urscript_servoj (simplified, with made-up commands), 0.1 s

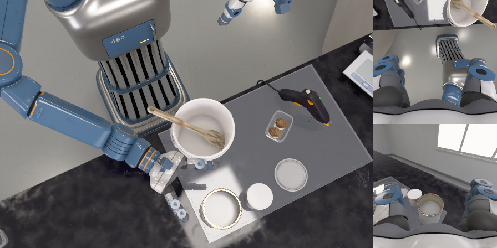R joints 28 74 46 79 -48 -21 61, 739 -32 281, 83 55 -11, 55 -83 4, 115, tips 0 -72 116, 15 71 117, -15 70 117. L joints -7 15 -3 86 -20 82 98, 456 242 477, 0 0 -100, 0 -100 0, 115, tips 0 72 116, 15 -71 117, -15 -71 117. Torso joints 374. Camera 801 -82 1098, -26 12 -96, 43 90 0
right: servoj([0.4905, 1.2905, 0.7992, 1.3866, -0.8435, -0.3687, 1.0607])
right: rq_move(0)
right: set_thumb([0.000, -0.072, 0.116])
right: set_index([0.015, 0.071, 0.117])
right: set_middle([-0.015, 0.070, 0.117])
left: servoj([-0.1216, 0.2541, -0.0477, 1.4979, -0.3407, 1.4266, 1.7022])
left: rq_move(0)
left: set_thumb([0.000, 0.072, 0.116])
left: set_index([0.015, -0.071, 0.117])
left: set_middle([-0.015, -0.071, 0.117])
set_torso([0.374])

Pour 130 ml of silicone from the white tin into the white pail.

right: servoj([0.5001, 1.3047, 0.8165, 1.3829, -0.8463, -0.3814, 1.0755])
right: set_index([0.015, 0.070, 0.117])
